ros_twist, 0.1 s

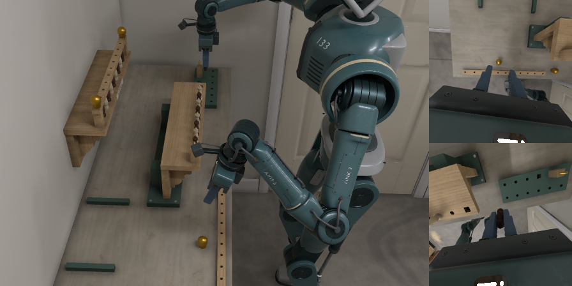R 439 -334 209, 0 0 -100, 1 -100 0, 14. L 397 329 223, 35 -5 -94, -17 -99 -1, 36. Base. Camera 376 1170 1094, 1 -77 -64, -100 -3 2

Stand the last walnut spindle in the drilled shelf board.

right_twist: {linear: {x: 0.021, y: 0.219, z: 0.089}, angular: {x: 0.00, y: 0.00, z: 0.00}}
right_gripper: {position: 0.000}
left_twist: {linear: {x: 0.000, y: 0.000, z: 0.000}, angular: {x: 0.00, y: 0.00, z: 0.00}}
left_gripper: {position: 0.036}
cmd_vel: {linear: {x: 0.000, y: 0.000}, angular: {z: 0.00}}
